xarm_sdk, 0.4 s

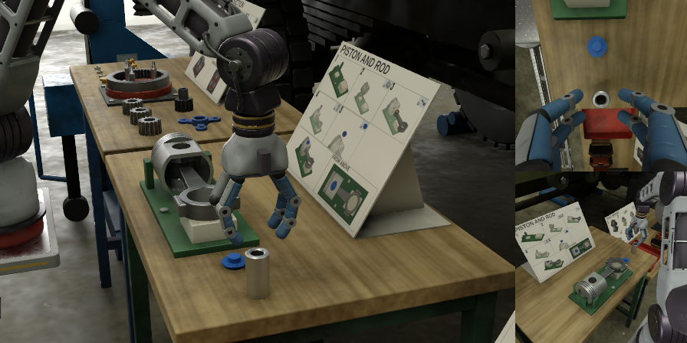R 671 -423 109, 0 1 -100, 100 1 0, 50, tips 19 -33 147, 18 33 147, -18 33 147, -18 -33 147. Camera 375 -1380 572, 28 89 -35, 95 -31 -2
arm.set_servo_cartesian([671.2, -422.9, 108.7, -180.0, -0.7, 90.4])
arm.set_gripper_position(335)
arm.move_thumb(19.0, -33.0, 147.0)
arm.move_index(18.4, 32.7, 147.0)
arm.move_middle(-18.4, 32.7, 146.8)
arm.move_ring(-18.4, -32.6, 146.7)

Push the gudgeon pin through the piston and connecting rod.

arm.set_servo_cartesian([671.6, -429.0, 108.9, -180.0, -0.4, 90.3])
arm.set_gripper_position(336)
arm.move_thumb(18.9, -32.9, 146.5)
arm.move_index(18.4, 33.6, 146.9)
arm.move_middle(-18.4, 32.9, 146.8)
arm.move_ring(-18.4, -33.2, 146.7)
